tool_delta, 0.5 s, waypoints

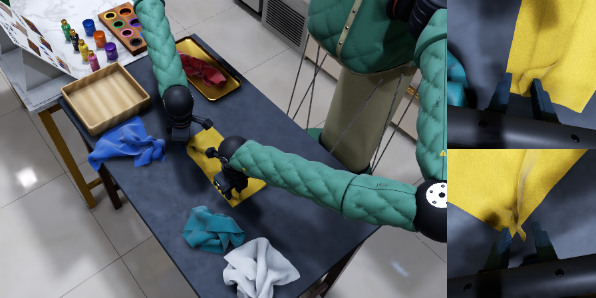R -125 1073 786, 0 100 -1, -2 -1 -100, 31. L 31 1079 617, 0 100 0, 79 0 61, 28. Base. Camera 1104, 0 81 58, 100 0 0

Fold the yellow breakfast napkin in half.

R500500504 L500500508500500500500 B500500500
